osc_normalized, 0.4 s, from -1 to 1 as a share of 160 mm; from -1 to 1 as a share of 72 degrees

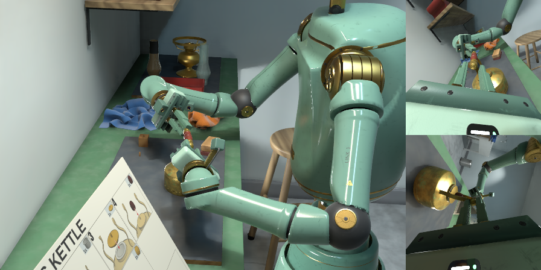R 450 47 152, -50 85 -20, -49 -8 87, 14. L 426 170 152, 18 -98 1, -71 -13 -69, 26. Base. Camera 360 1313 681, 3 -92 -39, -100 -5 4

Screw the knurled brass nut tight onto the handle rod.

[0.000, 0.000, 0.000, 0.000, 0.000, 0.000, 1.00, 0.001, 0.018, -0.002, -0.118, 0.683, -0.002, 0.53, 0.000, 0.000, 0.000]
